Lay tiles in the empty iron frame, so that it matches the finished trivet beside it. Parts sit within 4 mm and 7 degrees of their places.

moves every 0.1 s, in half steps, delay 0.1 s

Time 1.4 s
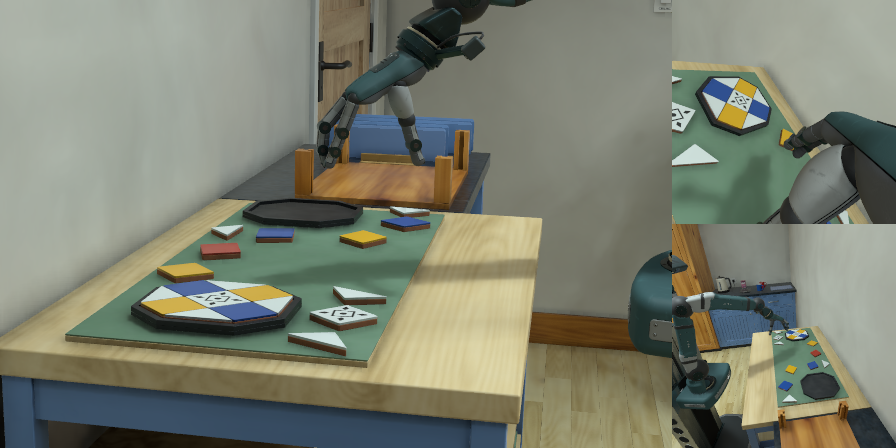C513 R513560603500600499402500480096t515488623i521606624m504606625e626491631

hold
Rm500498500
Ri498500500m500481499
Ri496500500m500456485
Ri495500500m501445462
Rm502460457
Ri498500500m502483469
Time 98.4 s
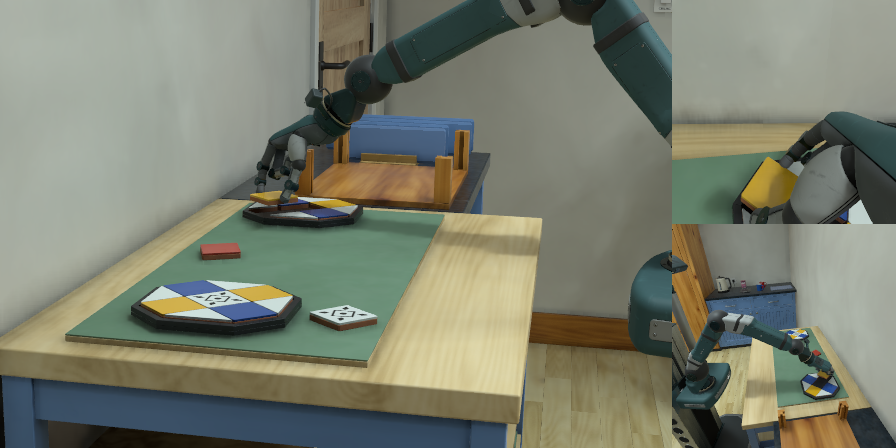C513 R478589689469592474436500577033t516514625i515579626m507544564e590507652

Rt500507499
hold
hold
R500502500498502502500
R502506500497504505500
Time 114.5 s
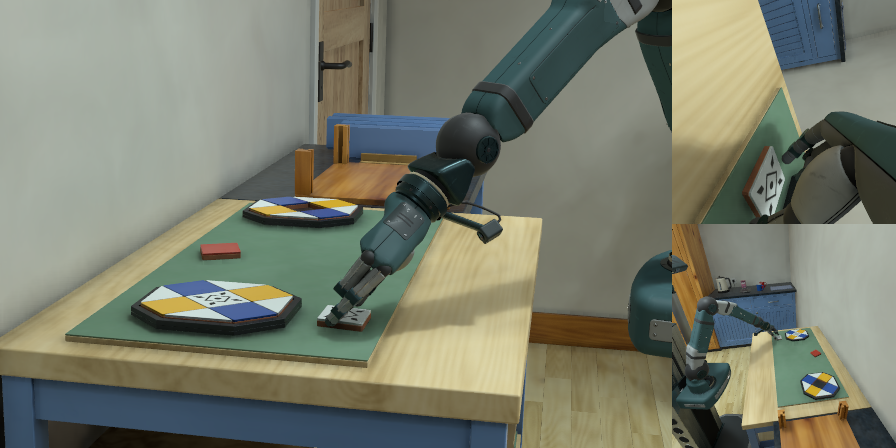C513 R505596557447582521464500407043t515507624i515586626m506543574e602500612

Rt500502500i500498500
Rm500500499
Ri501500500m500500498
R500500500499502496500t501502500i501497500m500500497
R496498501493514483500
R494496501485528470500t500503500
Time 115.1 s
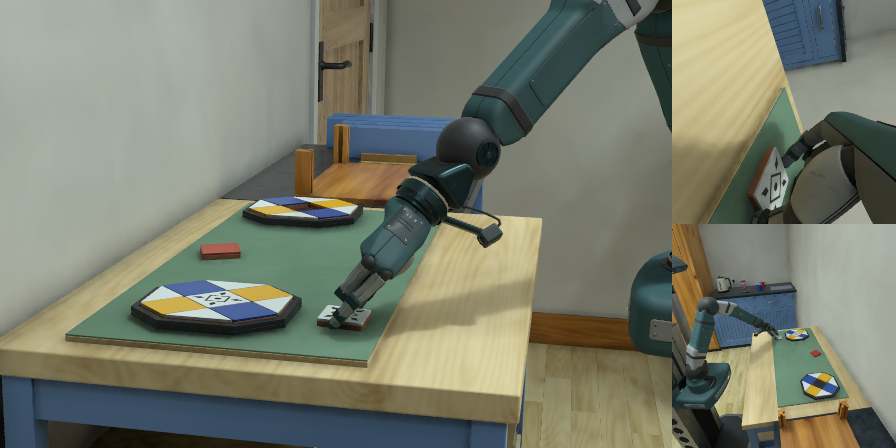C513 R505597557449583521463500407034t515513625i515580626m506544571e602501612

R492496501480538465500
R492496501478542465500
R492498501478544469500
R492498503477544473500
R495498505476544476500
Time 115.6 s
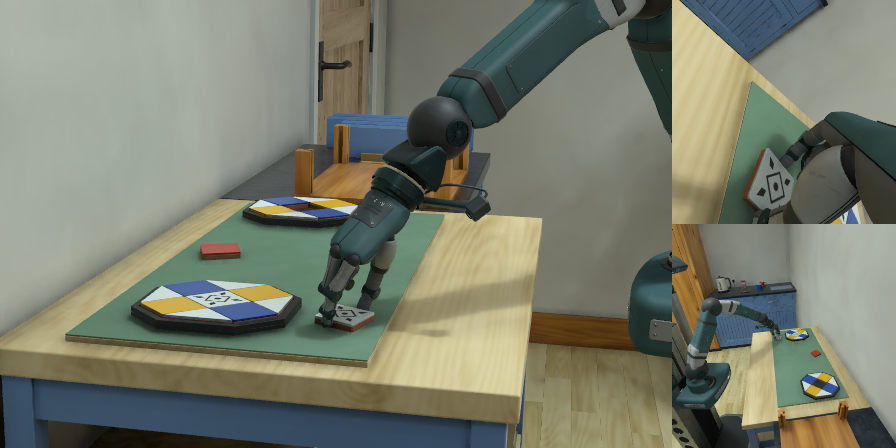C513 R505597557482597516433500426033t515513625i516579626m506543571e599502611

R495498505474546478500
R495500505472546480500
R495500507471546485500
R497500507469546487500
R499500506470546489500
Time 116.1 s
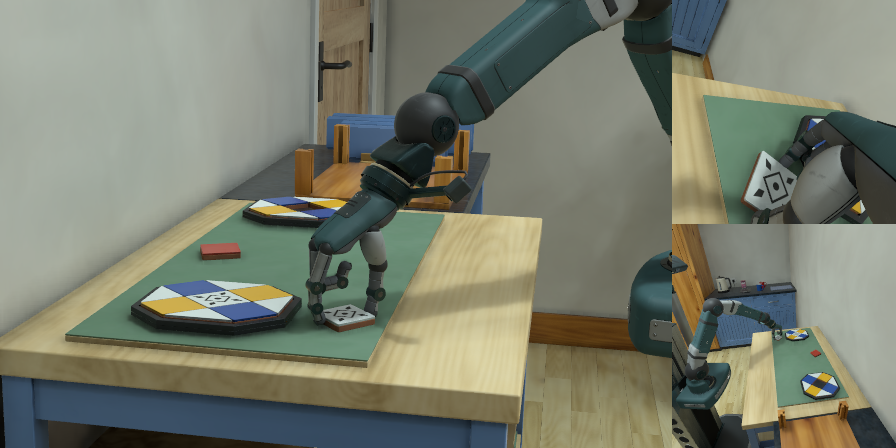C513 R504597558502600495409500459033t515513625i516579626m506543571e597503612

R499500508468546489500
R499500508464546492500
R502502510463544496500
R504502510461540499500
R503502508460538501500
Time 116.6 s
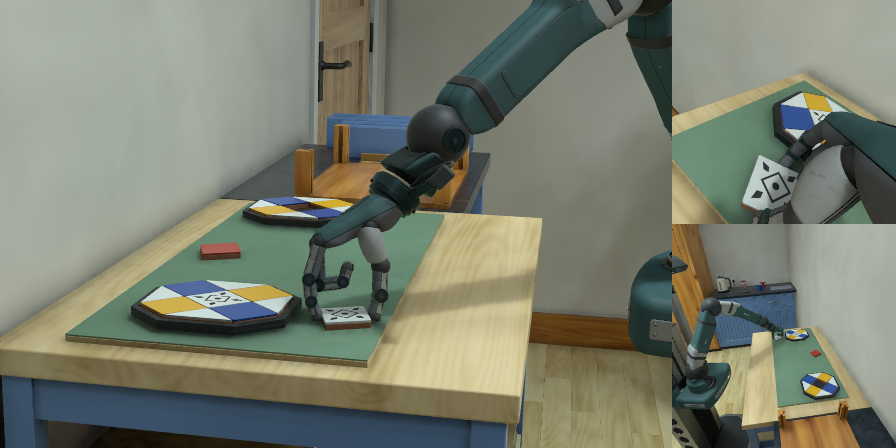C513 R504597558501593464400500498033t515513625i516579626m506543571e599502614

R503504508458536503500
R505504507455534508500
R505504507459528509500t502503500
R500502502492506503500
R495498497525484494500
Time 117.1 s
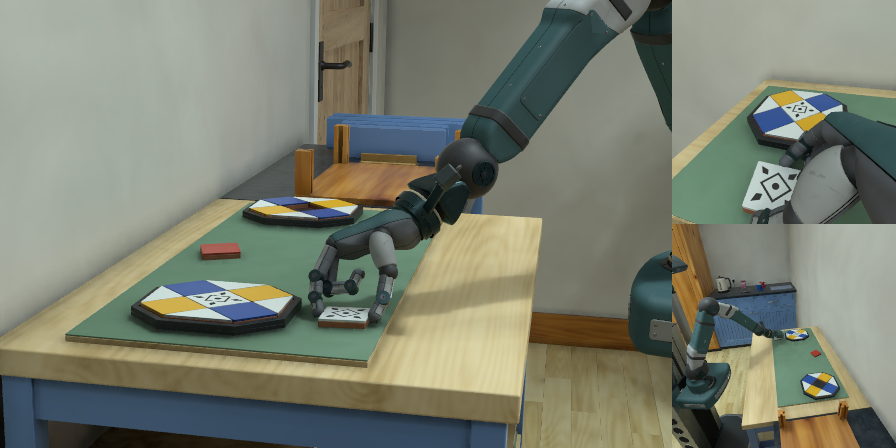C513 R505597559482575436404500526033t515513625i516579626m506543571e601500616

R495496497527482493500
R500498500514490498500
hold
Rt499503500
Rt499504499i500495499m500500499
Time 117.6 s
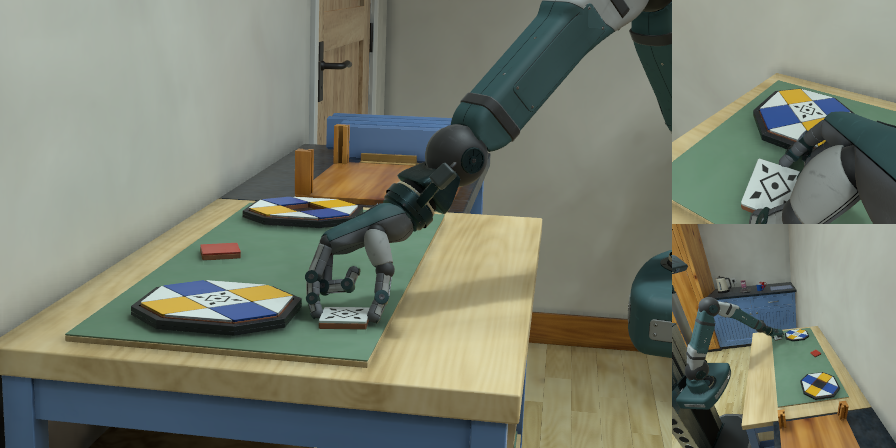C513 R505597559491584446401500517033t516513625i516579626m506543571e601500616

Rt499506499i500493499m500500498
R500498500t500507499m500500497
R500492500t500508500m500500497
R500484500m500500497
R500476500
R501470504i501493499m500501498
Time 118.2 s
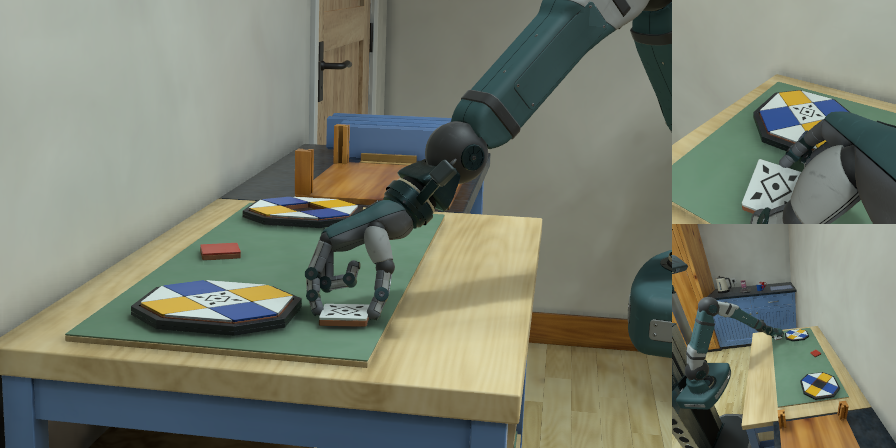C513 R505595558490584446401500517032t515514625i515578625m506544567e601500616

R497466527500506500500
R495466556500510498500
R492472583500516498500
R491478599500518500500
R490484609500520500500
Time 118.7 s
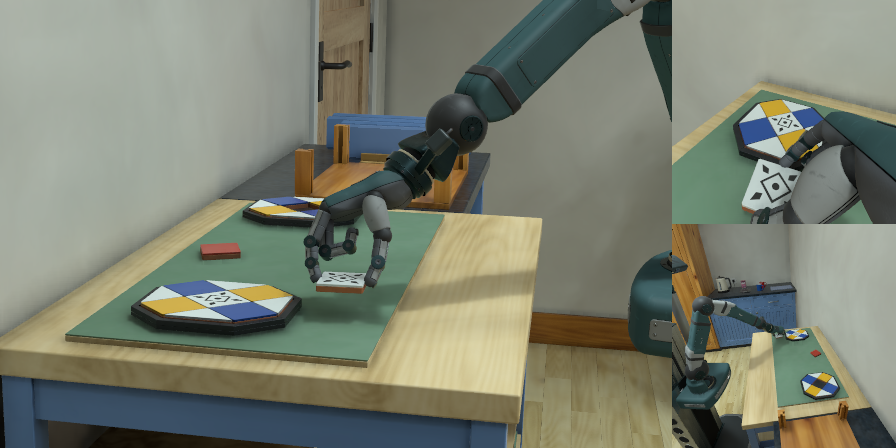C513 R504588568488584447403500523033t515514625i516578625m506545565e607497621

R491488611500522500500
R489490613500522500500
R487492614500522500500
R487492616500524500500
R489494615500524500500
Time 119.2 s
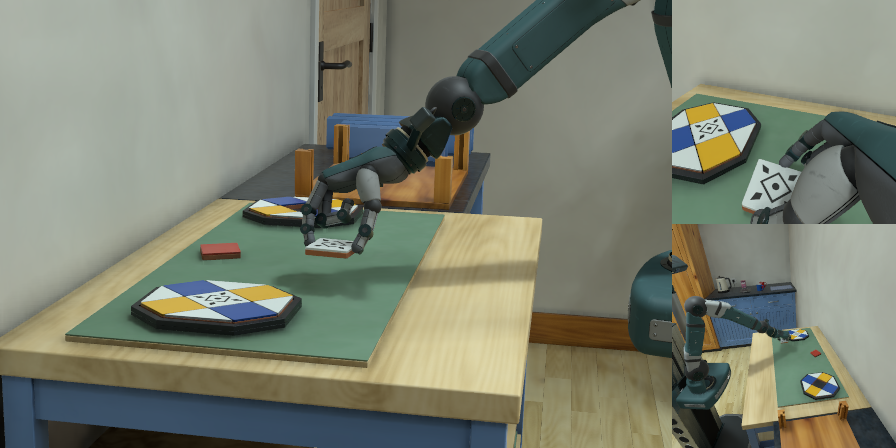C513 R501584595477583450409500541033t515514625i516578625m506545565e612494628

R489496615502522500500
R489498615502522500500
R488498618500524500500
R490498617500524500500
R490500617500524500500
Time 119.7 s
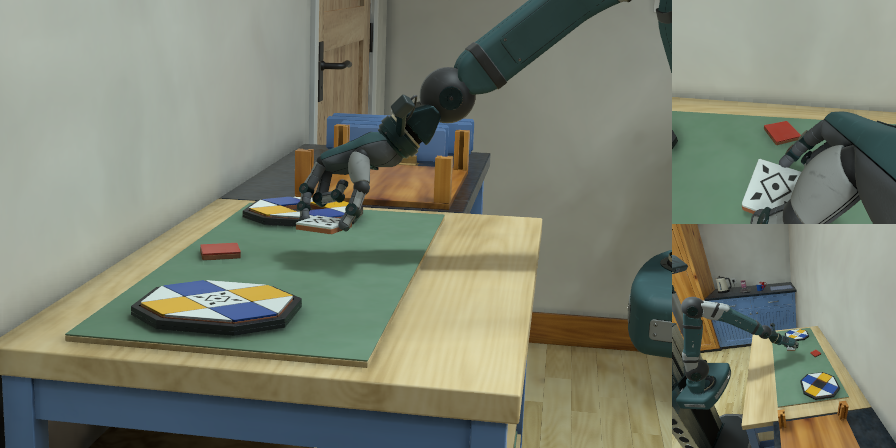C513 R498583623468583455419500559033t515514625i516578625m506545565e614494633

R489500615502522500500
R489500615502522500500
R490502617500522500500
R489504615500522502500
R489506615500522502500
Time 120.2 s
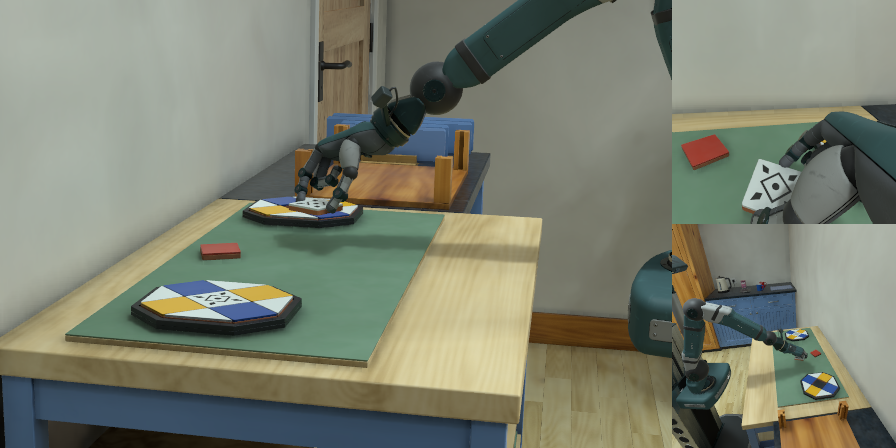C513 R495583652460584462432501574033t515514625i516578625m506545565e611495638

R489506615500520500500
R489508615500520500500
R491510613502518500500
R492514609502518502500
R494514592500516502500
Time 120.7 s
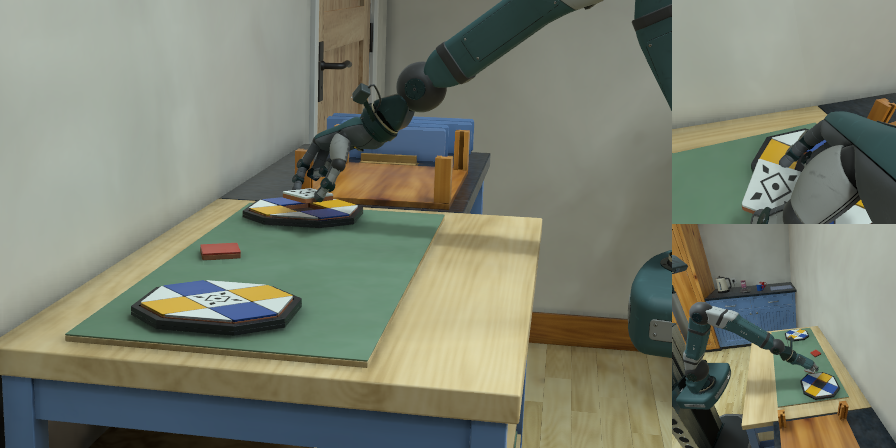C513 R491585680454584470446500584033t515514625i516578625m506545565e604498645

R494516574500512500500
R497518551500508500500
R500520533
R501512518
hold
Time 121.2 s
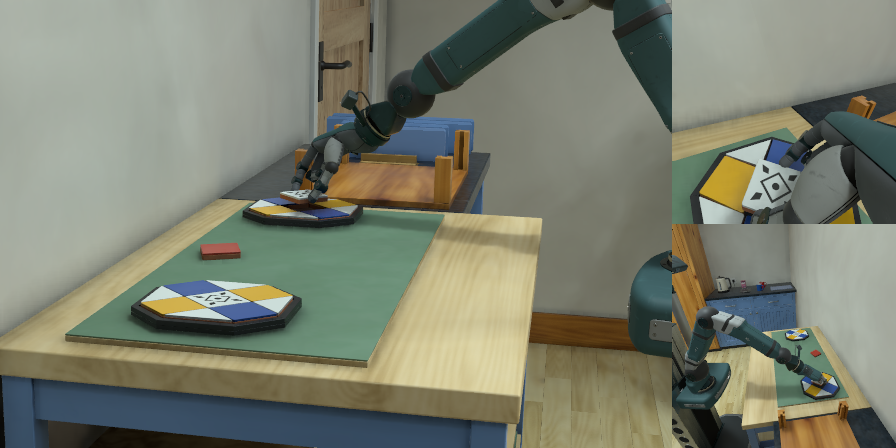C513 R490590696451583474454500589033t515514625i516578625m506545565e599502652

R501498504500500502500
hold
R502500500500500500500
hold
R502502500498502502500
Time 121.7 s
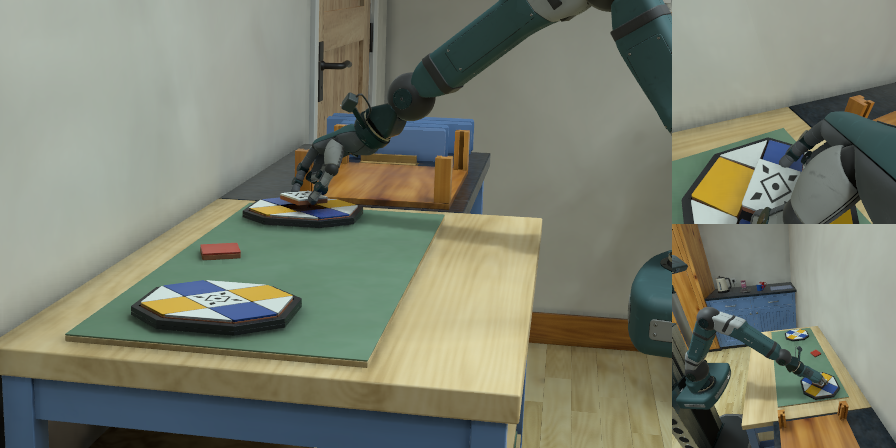C513 R490590697451583475455500589033t515514625i516578625m506545565e598502652

R502506500
R502510500
R500510500t501506499i500495500
R500508500t500502500i500498500
Rt500499500i500501500
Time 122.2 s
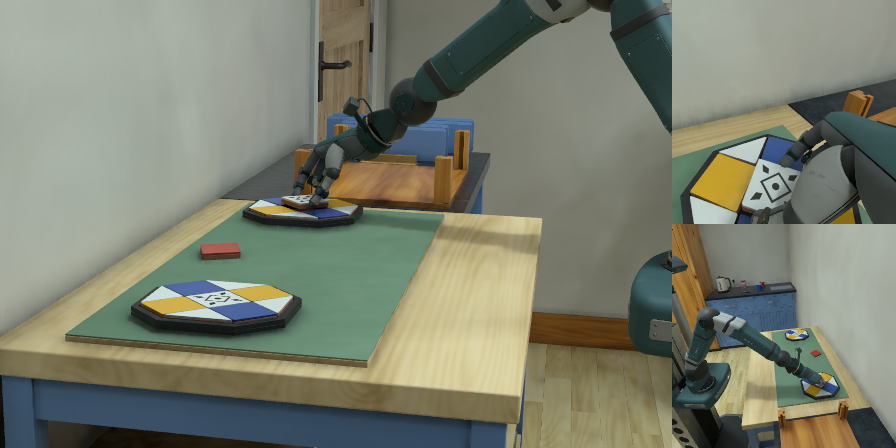C513 R490592697449583475456500590033t515514625i515578625m506545565e598502652

R500500500t500496500i500503500
Rt500495500i500505500
Rm500500501
Rt500498500m500499505
Rm500500506
